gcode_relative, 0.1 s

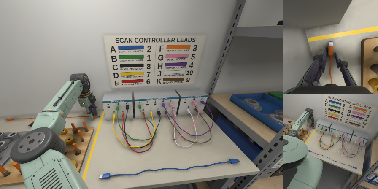R 846 247 19, 5 -4 -100, -98 17 -6, 27. Base. Camera 246 -10 489, 86 -10 -49, -11 -99 0

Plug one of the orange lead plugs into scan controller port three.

G91 G1 X-0.4 Y0.5 Z-0.5
